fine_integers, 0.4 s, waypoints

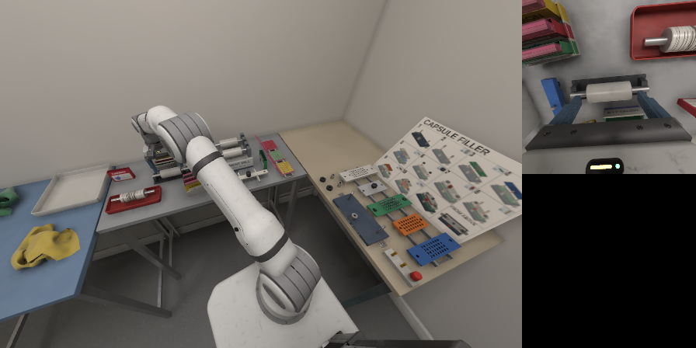R 714 214 70, 1 0 -100, 15 99 0, 103. Camera -6 112 634, 61 -33 -72, -47 -88 0
71385,21425,6970,2422,31262,17,10348

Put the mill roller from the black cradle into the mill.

71384,21425,5170,2384,31258,19,10348
